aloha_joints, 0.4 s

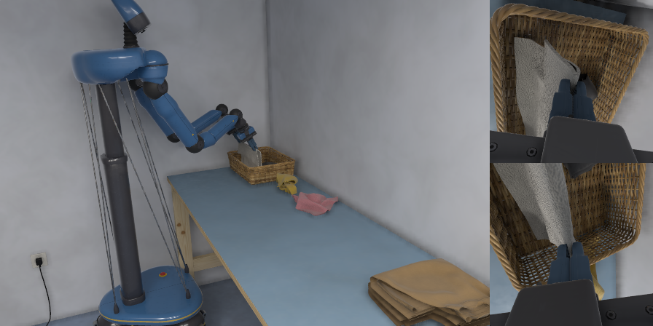R joints -23 27 87 -11 -89 -67, 648 -28 192, 46 -2 -89, 89 -4 46, 4. L joints 0 23 94 1 -89 87, 659 215 191, 46 -2 -89, 89 -4 46, 5. Torso joints 757. Base. Camera -343 -2194 788, 38 88 -28, 91 -41 -5
[0.006, 0.400, 1.632, 0.021, -1.552, 1.522, 0.06, -0.393, 0.474, 1.516, -0.200, -1.553, -1.172, 0.05, 0.757, 0.000, 0.000, 0.000]

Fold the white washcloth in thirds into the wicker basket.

[0.003, 0.455, 1.488, 0.019, -1.464, 1.523, 0.07, -0.370, 0.529, 1.370, -0.191, -1.461, -1.174, 0.00, 0.757, 0.000, 0.000, 0.000]
